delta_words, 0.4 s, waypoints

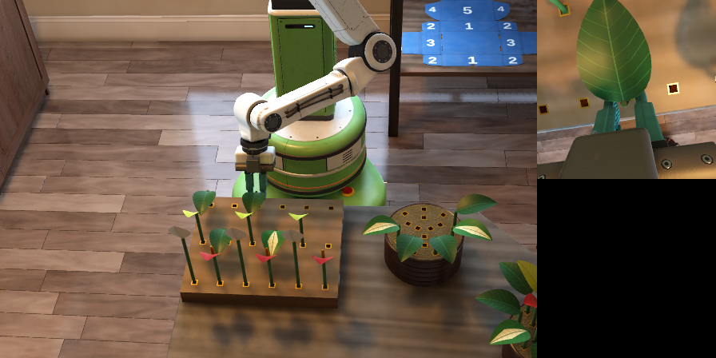R -151 1510 1461, -4 94 -35, -99 0 10, 22. Base. Camera 2351, -6 71 71, 100 8 0

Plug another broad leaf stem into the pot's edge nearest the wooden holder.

R up 1 close 22 B500500500
